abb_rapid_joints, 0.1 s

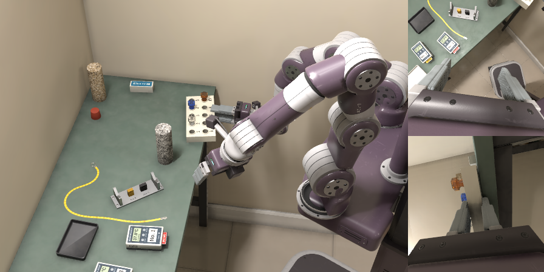R joints -1 74 43 61 -21 -88 -89, 590 -98 15, 93 38 -1, -1 0 -100, 26. L joints 46 -12 6 139 37 38 80, 298 318 298, 43 -8 -90, -42 -90 -11, 94. Torso joints 721. Base. Camera -234 1102 1410, 41 -56 -72, -81 -58 0
T_ROB_R: MoveAbsJ [-1.1,73.6,43.0,61.4,-21.0,-87.9,-89.2], vmax, fine, tool0;
T_ROB_R: g_MoveTo 25.5;
T_ROB_L: MoveAbsJ [46.2,-12.4,6.5,139.3,36.6,37.9,80.1], vmax, fine, tool0;
T_ROB_L: g_MoveTo 94.0;
Set_torso [720.7];
Set_base [0.0,0.0,0.0];

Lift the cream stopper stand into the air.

T_ROB_R: MoveAbsJ [-0.6,72.7,44.0,62.5,-21.6,-89.0,-89.6], vmax, fine, tool0;
T_ROB_R: g_MoveTo 18.5;
T_ROB_L: MoveAbsJ [46.2,-12.4,6.5,139.3,36.6,37.9,80.0], vmax, fine, tool0;
Set_base [0.1,0.1,0.0];
